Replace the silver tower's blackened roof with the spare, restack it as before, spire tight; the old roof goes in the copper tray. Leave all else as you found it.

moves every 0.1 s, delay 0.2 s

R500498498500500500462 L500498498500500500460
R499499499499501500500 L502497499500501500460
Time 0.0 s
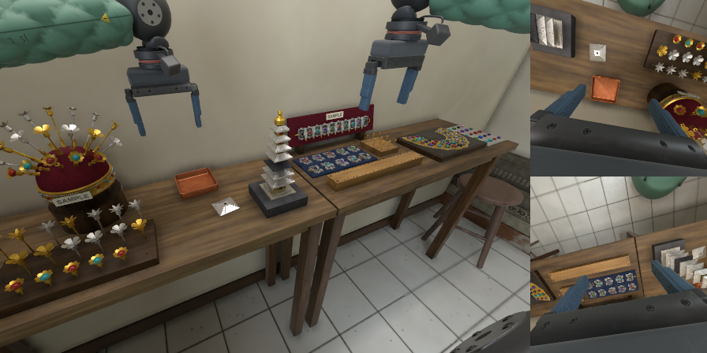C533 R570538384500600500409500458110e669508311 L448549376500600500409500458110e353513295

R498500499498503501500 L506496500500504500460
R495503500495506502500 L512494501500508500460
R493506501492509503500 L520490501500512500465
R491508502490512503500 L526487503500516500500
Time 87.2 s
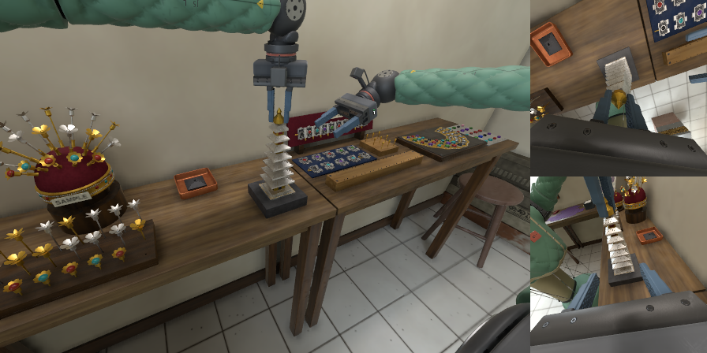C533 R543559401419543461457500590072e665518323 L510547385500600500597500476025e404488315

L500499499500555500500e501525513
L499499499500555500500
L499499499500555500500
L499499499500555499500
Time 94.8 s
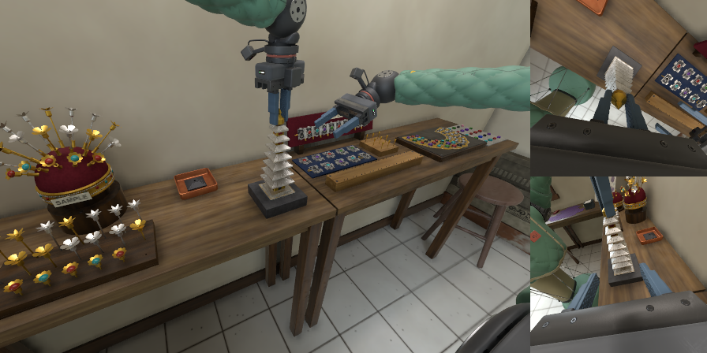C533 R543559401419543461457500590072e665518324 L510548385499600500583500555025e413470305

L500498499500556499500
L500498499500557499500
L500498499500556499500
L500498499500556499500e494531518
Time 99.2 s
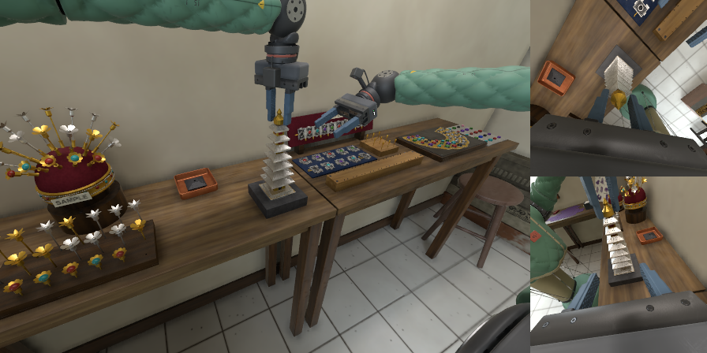C533 R543559401419543461457500590072e666519323 L510548385500600500590500457035e406482312

L499498499501444500500
L499498499500443500500
L500498498500445500500e524478490
L500498498500444500500
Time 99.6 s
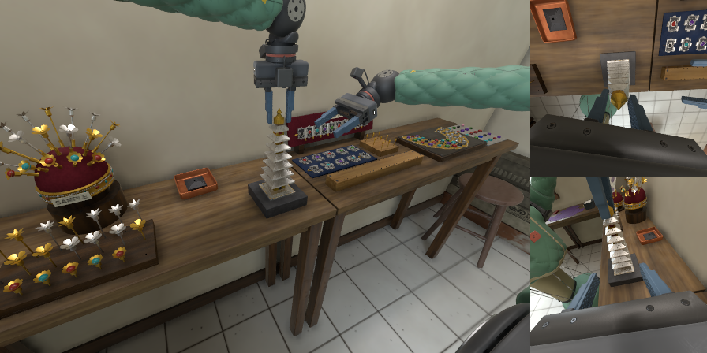C533 R543559401419543461457500590072e665518324 L510548385500600500594500534035e412472306

L500498498500444500500
L499499499500445500500
L499499499500445500500
L499498499500446500500e534481487
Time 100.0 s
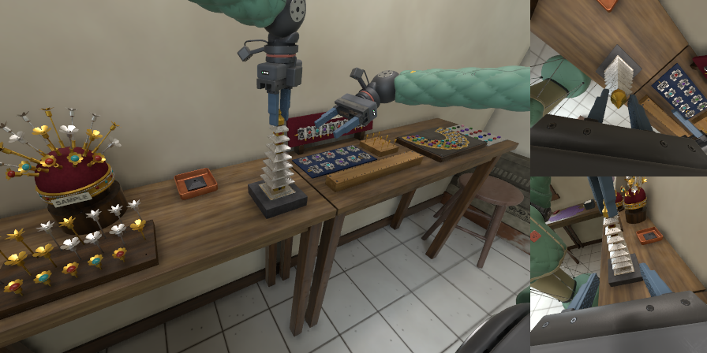C533 R543559401419543461457500590072e665518324 L510548385500600500541500591035e420461299

L499498498500453500500
L500498498500464500500
L499498499500481500500
L499498499
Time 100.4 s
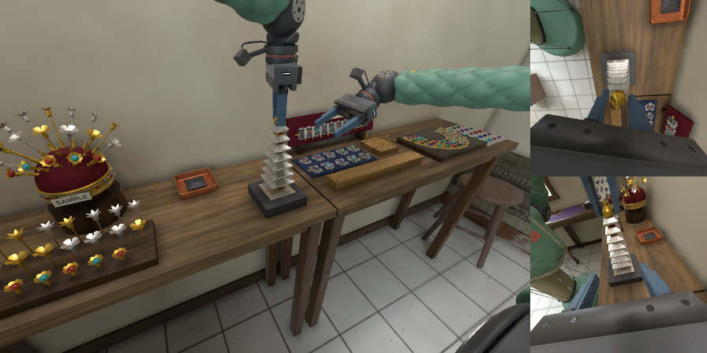C533 R543559401419543461457500590072e665518324 L510548385500600500472500596035e431453292

hold
L499499498500500500465
hold
hold
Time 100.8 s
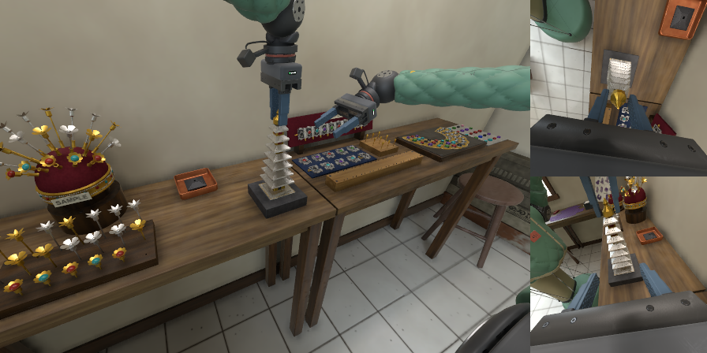C533 R542559401419543461457500590072e665518324 L510548385500600500462500592035e432452292

hold
hold
hold
hold
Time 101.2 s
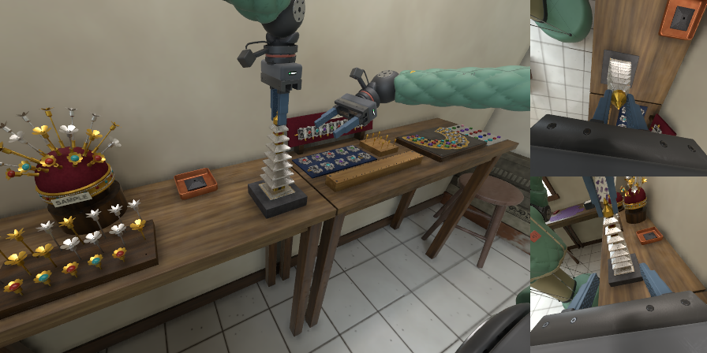C533 R543559401419543461457500590072e665518324 L510548385500600500461500592025e432452292

hold
L500498499501522500500
L500498499501544500500
L499498499500556500500
L500498499500556499500
L500498499500556499500
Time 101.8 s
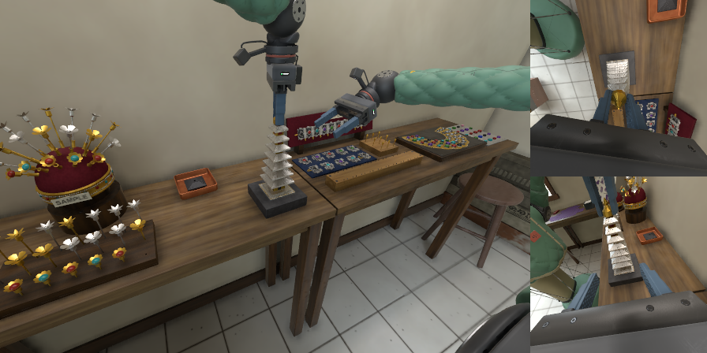C533 R542559401419543461457500590072e665518324 L510548385500600500500500600025e427455294

L500498499500556500500
L500498499500556500500
L500498499500557499500e485532523
L500498499500556499500
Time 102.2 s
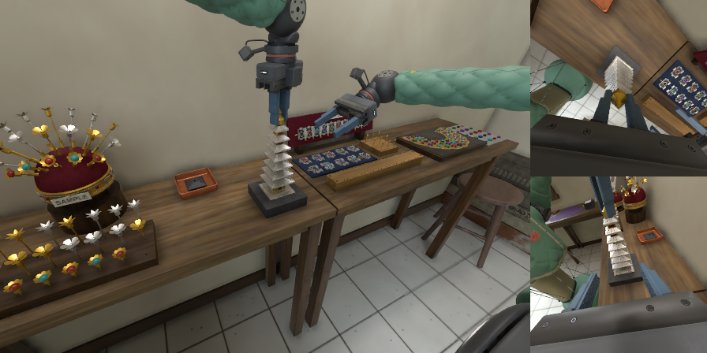C533 R543559401419543461457500590072e665518324 L510548385500600500571500571025e416466303

L500499499500556499500
L500499499501555499500
L500499499500556499500
L500499499500555499500e494531518
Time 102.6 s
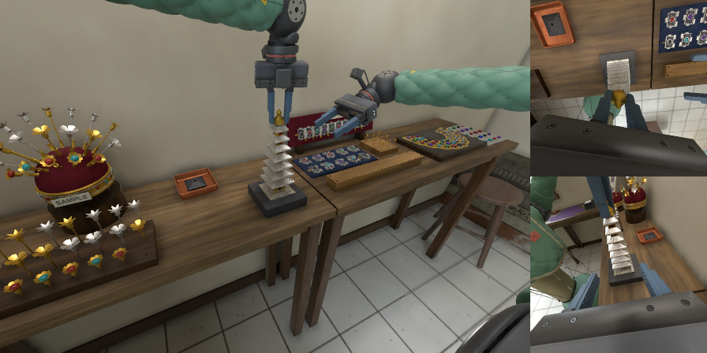C533 R543559401419543461457500590072e665519324 L510548385500600500599500489025e407480311

L500499499500556499500
L500499499500556499500
L499499499500557499500
L500499499500556499500e498528514
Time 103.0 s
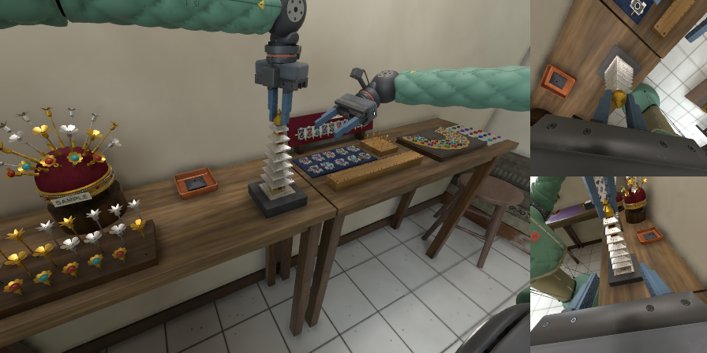C533 R543559401419543461457500590072e666518324 L510548385499600500562500422025e403490316

L500499499500555499500
L500499499500555500500
L499499499500555500500
L500499499500556500500
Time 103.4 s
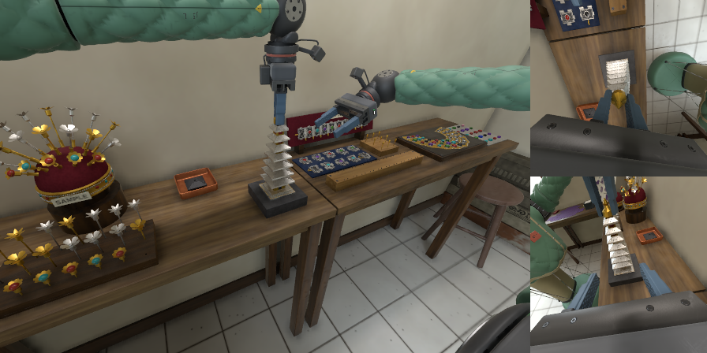C533 R543559401419543461457500590072e666518324 L510548385500600500489500401025e401499320

L500499499500556500500e503523511
L500499499500556500500
L500499499500555500500
L499499499500556500500
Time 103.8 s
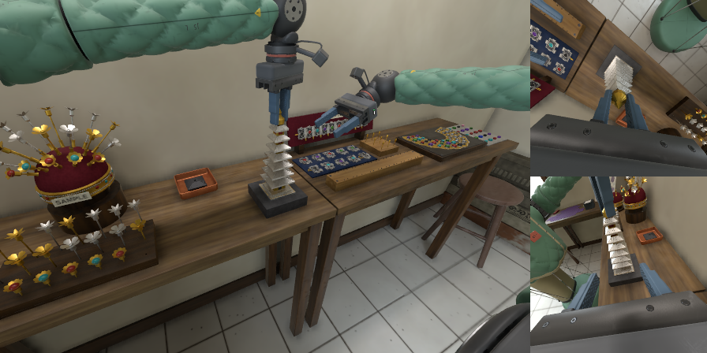C533 R543559401419543461457500590072e666518323 L510548385500600500427500431025e400506323

L500499499500556500500
L500499499500555500500e504518507
L500499499500554500500
L500499499500546500500
